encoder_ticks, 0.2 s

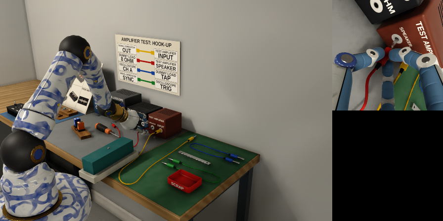R joints -33 42 7 107 51 -30 26, 604 326 54, 77 18 -61, 50 -78 39, 10, tips 0 -14 146, 9 6 144, -13 8 146. Torso joints 532. Base. Camera -19 -836 631, 50 79 -35, 84 -54 -1
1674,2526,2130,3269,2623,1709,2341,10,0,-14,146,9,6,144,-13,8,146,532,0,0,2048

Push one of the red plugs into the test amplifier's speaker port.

1675,2529,2129,3264,2623,1712,2339,0,0,-10,144,9,5,144,-10,4,144,532,0,0,2048
